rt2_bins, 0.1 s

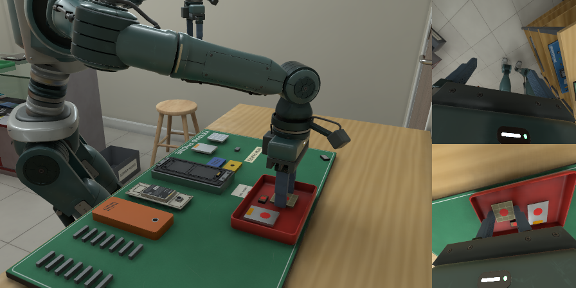R 380 -590 30, -1 0 -100, -70 -71 0, 41. L 453 242 196, 0 0 -100, 0 -100 0, 110. Base. Camera 65 -1098 383, 31 86 -40, 94 -33 1

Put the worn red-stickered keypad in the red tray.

0 128 128 128 128 128 128 125 128 128 128 128 128 128 0 128 128 128
